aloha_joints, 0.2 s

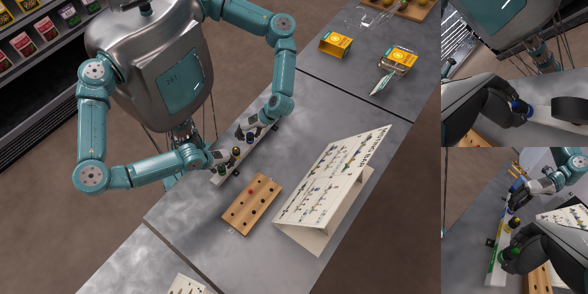R joints 70 50 -94 114 68 -40 -3, 389 -118 87, 0 -1 -100, 36 93 -1, 38, tips 15 20 125, 22 73 125, 4 73 126. L joints 78 23 -98 81 117 -69 -90, 389 59 89, 0 0 -100, 74 67 0, 36, tips 15 -21 124, 21 -72 125, 4 -73 125. Torso joints 400. Base. Camera 775 -449 1049, -39 35 -85, 76 64 -9
[1.363, 0.409, -1.717, 1.410, 2.034, -1.211, -1.574, 0.38, 0.015, -0.021, 0.124, 0.021, -0.072, 0.125, 0.004, -0.073, 0.125, 1.219, 0.881, -1.645, 1.992, 1.185, -0.697, -0.046, 0.39, 0.015, 0.020, 0.125, 0.022, 0.073, 0.125, 0.004, 0.073, 0.126, 0.400, 0.000, 0.000, 0.000]

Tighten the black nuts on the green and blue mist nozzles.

[1.368, 0.524, -1.745, 1.573, 1.969, -0.965, -1.246, 0.38, 0.015, -0.021, 0.124, 0.021, -0.072, 0.125, 0.004, -0.073, 0.125, 1.273, 0.824, -1.667, 1.839, 1.636, -0.758, -0.687, 0.40, 0.015, 0.020, 0.125, 0.022, 0.073, 0.125, 0.004, 0.073, 0.126, 0.400, 0.000, 0.000, 0.000]
